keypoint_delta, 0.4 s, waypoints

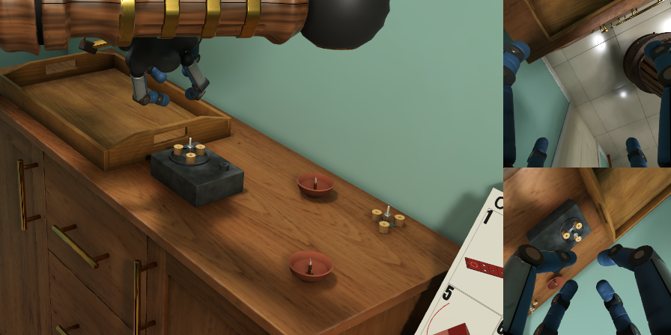R -94 538 1357, 21 81 55, 54 -57 62, 48, tips 0 -34 179, 34 0 179, 0 34 179, -34 0 179. L -575 393 1619, 6 100 1, 85 -4 -53, 195, tips 0 110 179, 110 0 179, 0 -110 179, -110 0 179. Camera 758, 3 45 89, 100 -7 0

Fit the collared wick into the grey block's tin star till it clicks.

done
